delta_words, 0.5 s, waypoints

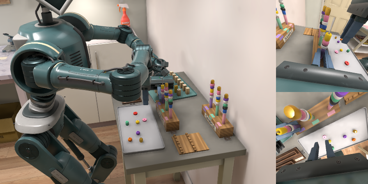R 0 578 1015, 0 100 0, -8 0 -100, 22. L 75 612 1083, 0 34 -94, -100 0 0, 11. Base. Camera 1478, -3 47 88, 100 6 0

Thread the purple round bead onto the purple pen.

R left 37 down 50 near 91 tipaway 0 open 3 L right 0 close 11 B500500500
